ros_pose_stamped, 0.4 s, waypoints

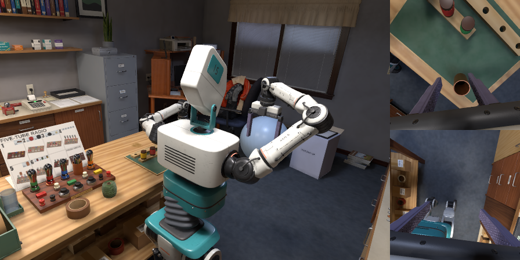R 340 -150 406, 0 0 -100, 0 -100 0, 128. L 489 498 135, -1 -1 -100, 62 78 -1, 69. Base. Camera -739 -625 884, 72 59 -37, 65 -76 5
right_pose: {position: {x: 0.3405, y: -0.1502, z: 0.4062}, orientation: {x: 1.000, y: 0.000, z: 0.001, w: 0.000}}
right_gripper: {position: 0.1280}
left_pose: {position: {x: 0.4893, y: 0.4977, z: 0.1352}, orientation: {x: -0.328, y: -0.945, z: 0.004, w: 0.003}}
left_gripper: {position: 0.0689}
base: {forward: 0.0000, left: 0.0000, turn_left: 0.000}

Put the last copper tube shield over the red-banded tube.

right_pose: {position: {x: 0.3404, y: -0.1503, z: 0.4061}, orientation: {x: 1.000, y: 0.000, z: 0.000, w: 0.000}}
left_pose: {position: {x: 0.5340, y: 0.4794, z: 0.1075}, orientation: {x: -0.329, y: -0.944, z: -0.001, w: 0.000}}
base: {forward: 0.0002, left: 0.0000, turn_left: 0.000}
